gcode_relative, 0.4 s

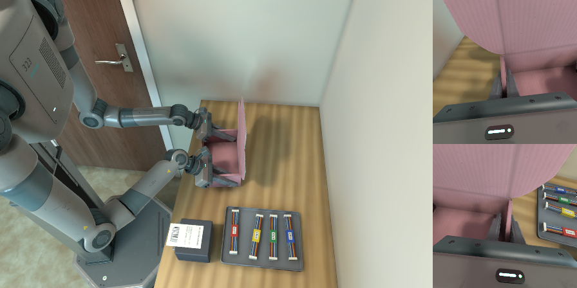R 591 -54 810, 77 -5 -64, -8 -100 -1, 21. L 615 164 812, 81 -8 -58, -10 -100 1, 9. Base. Camera 513 -639 1794, 3 62 -78, 99 -10 -5

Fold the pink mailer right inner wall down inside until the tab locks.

T1 G91 G1 X-0.2 Y0.0 Z0.3 A0.0 B0.0 C0.0 S0.3
T2 G91 G1 X-0.3 Y-0.3 Z0.2 A0.0 B0.0 C0.0 S0.0
